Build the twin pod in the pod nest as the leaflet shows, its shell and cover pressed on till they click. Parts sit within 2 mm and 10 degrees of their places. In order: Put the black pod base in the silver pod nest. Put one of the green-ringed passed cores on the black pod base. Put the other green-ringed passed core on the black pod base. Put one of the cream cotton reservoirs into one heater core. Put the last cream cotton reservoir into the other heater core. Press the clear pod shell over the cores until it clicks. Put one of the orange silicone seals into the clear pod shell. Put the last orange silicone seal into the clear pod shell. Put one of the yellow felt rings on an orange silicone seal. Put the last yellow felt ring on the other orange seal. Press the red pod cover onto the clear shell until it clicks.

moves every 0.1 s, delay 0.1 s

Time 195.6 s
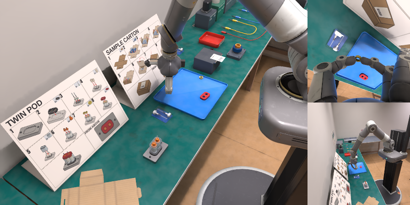C543 R514696487501600505507495600012t500480659i530616664m500515661r470611668e538547432

R509513539501516501500
R509515538501515501500
R509516536501514500500
R507518531501512500500
R505519525501510501500
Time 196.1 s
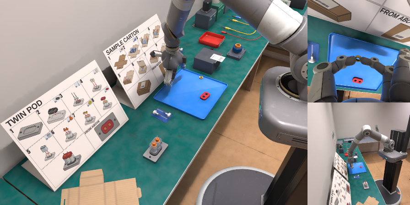C543 R519705510503600505539494592012t500480659i530616664m500515661r470611668e533561447

R504520517501507501500
R503520509501504500500
R501516504
R500510501
R500505500
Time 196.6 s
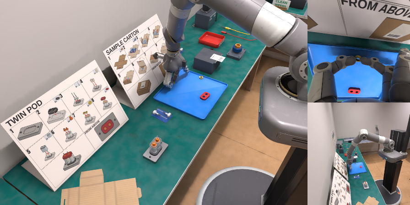C543 R521714517503600505547494588012t500480659i530616664m500515661r470611668e531569452

hold
hold
hold
Rt500501499m500498499r500503498
R500499500t500500499m500499500r500501500
Rt500498500m500502500
